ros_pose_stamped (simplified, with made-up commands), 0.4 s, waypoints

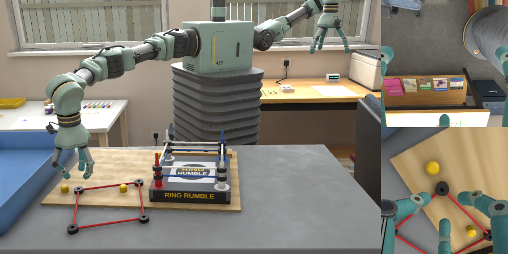R 411 -693 78, -4 2 -100, -3 100 2, 43, tips 0 -30 147, 26 14 147, -25 15 147. L 299 394 328, 0 0 -100, 0 -100 0, 142, tips 0 82 147, 71 -41 147, -71 -41 147. Base. Camera 1346 -809 528, -83 43 -34, 47 88 -2
right_pose: {position: {x: 0.4107, y: -0.6930, z: 0.0784}, orientation: {x: 0.015, y: -1.000, z: -0.008, w: 0.021}}
right_gripper: {position: 0.0434}
right_thumb: {thumb_x: 0.0000, thumb_y: -0.0298, thumb_z: 0.1466}
right_index: {index_x: 0.0259, index_y: 0.0145, index_z: 0.1471}
right_middle: {middle_x: -0.0254, middle_y: 0.0151, middle_z: 0.1471}
left_pose: {position: {x: 0.2994, y: 0.3943, z: 0.3278}, orientation: {x: 1.000, y: -0.001, z: 0.000, w: 0.002}}
left_gripper: {position: 0.1421}
left_thumb: {thumb_x: 0.0000, thumb_y: 0.0820, thumb_z: 0.1466}
left_index: {index_x: 0.0711, index_y: -0.0411, index_z: 0.1465}
left_middle: {middle_x: -0.0711, middle_y: -0.0410, middle_z: 0.1465}
base: {forward: 0.0000, left: 0.0000, turn_left: 0.000}

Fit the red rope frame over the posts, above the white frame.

right_pose: {position: {x: 0.4062, y: -0.6985, z: 0.0244}, orientation: {x: -0.009, y: -1.000, z: -0.005, w: 0.019}}
right_gripper: {position: 0.0432}
right_thumb: {thumb_x: 0.0000, thumb_y: -0.0299, thumb_z: 0.1466}
right_index: {index_x: 0.0260, index_y: 0.0145, index_z: 0.1470}
right_middle: {middle_x: -0.0256, middle_y: 0.0150, middle_z: 0.1470}
left_pose: {position: {x: 0.2997, y: 0.3943, z: 0.3276}, orientation: {x: 1.000, y: -0.001, z: -0.001, w: 0.003}}
base: {forward: 0.0000, left: -0.0001, turn_left: 0.000}
